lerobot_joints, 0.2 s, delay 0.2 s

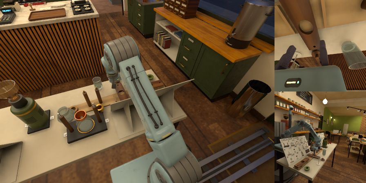R joints -10 50 -7 84 -6 54 -16, 651 57 64, 0 0 -100, -2 100 0, 72. Torso joints 457. Base. Camera 13 155 696, 62 -26 -74, -38 -92 0
{"j1.pos": -9.8, "j2.pos": 50.1, "j3.pos": -7.2, "j4.pos": 84.2, "j5.pos": -6.5, "j6.pos": 54.2, "j7.pos": -15.8, "grip.pos": 99, "t1.pos": 457.3, "forward.pos": 0.0, "left.pos": 0.0, "turn_left.pos": 0.0}

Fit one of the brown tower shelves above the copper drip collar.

{"j1.pos": -9.0, "j2.pos": 54.2, "j3.pos": -6.5, "j4.pos": 84.4, "j5.pos": -4.7, "j6.pos": 48.9, "j7.pos": -14.8, "grip.pos": 99, "t1.pos": 457.3, "forward.pos": 0.0, "left.pos": 0.0, "turn_left.pos": 0.0}
